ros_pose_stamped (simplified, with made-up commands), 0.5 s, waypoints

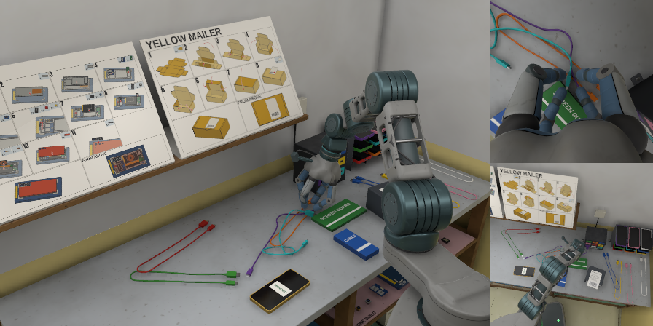R 544 -344 51, 24 16 -96, -15 -97 -20, 32, tips 0 -26 158, 26 0 157, 0 26 157, -26 0 157. Base. Camera 37 814 854, 48 -74 -47, -85 -53 -1
pose: {position: {x: 0.5435, y: -0.3436, z: 0.0513}, orientation: {x: -0.985, y: 0.088, z: -0.113, w: 0.094}}
gripper: {position: 0.0323}
thumb: {thumb_x: 0.0000, thumb_y: -0.0258, thumb_z: 0.1576}
index: {index_x: 0.0259, index_y: 0.0000, index_z: 0.1573}
middle: {middle_x: 0.0000, middle_y: 0.0255, middle_z: 0.1575}
ring: {ring_x: -0.0259, ring_y: 0.0000, ring_z: 0.1569}
base: {forward: 0.0000, left: 0.0000, turn_left: 0.000}

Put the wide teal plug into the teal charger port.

pose: {position: {x: 0.5478, y: -0.3340, z: 0.0383}, orientation: {x: -0.975, y: 0.169, z: -0.120, w: 0.085}}
gripper: {position: 0.0324}
thumb: {thumb_x: 0.0000, thumb_y: -0.0256, thumb_z: 0.1574}
index: {index_x: 0.0264, index_y: 0.0000, index_z: 0.1573}
middle: {middle_x: 0.0000, middle_y: 0.0257, middle_z: 0.1574}
ring: {ring_x: -0.0260, ring_y: 0.0000, ring_z: 0.1569}
base: {forward: 0.0002, left: 0.0000, turn_left: 0.001}
